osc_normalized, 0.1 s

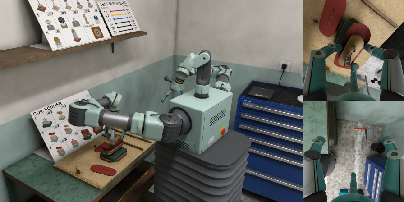R 430 -356 205, 39 -14 -91, -28 -96 2, 142, tips 0 -82 147, 71 41 147, -71 41 147. L 437 162 116, 2 0 -100, -38 -93 -1, 63, tips 0 39 146, 35 -20 147, -34 -20 146. Camera -520 998 878, 59 -71 -39, -76 -65 1

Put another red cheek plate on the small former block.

[0.000, 0.000, 0.000, 0.000, 0.000, 0.000, -1.00, 0.000, 0.000, 0.000, 0.000, 0.000, 0.000, 0.000, 0.000, 0.000, 0.002, 0.000, 0.090, 0.001, -0.009, -0.007, -0.05, 0.000, 0.021, 0.000, 0.016, -0.010, 0.000, -0.015, -0.008, 0.000]
